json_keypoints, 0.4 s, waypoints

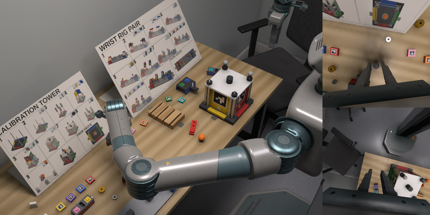R 382 -340 257, 0 0 -100, -11 99 0, 32. L 633 391 24, 0 0 -100, 30 -95 0, 37. Base. Camera -118 1027 1275, 45 -54 -71, -78 -62 -3
{"right": {"points": [381.2, -339.9, 377.3, 384.5, -365.3, 257.2, 378.7, -313.8, 257.3]}, "left": {"points": [632.8, 391.4, 144.2, 641.2, 364.2, 24.2, 623.8, 418.7, 24.2]}, "base": [0.0, 0.0, 0.000]}

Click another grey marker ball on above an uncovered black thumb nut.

{"right": {"points": [381.3, -340.0, 377.3, 384.6, -365.3, 257.2, 378.7, -313.8, 257.3]}, "left": {"points": [632.8, 391.2, 143.9, 635.7, 381.7, 23.9, 629.5, 400.9, 23.9]}, "base": [0.0, -0.1, 0.000]}
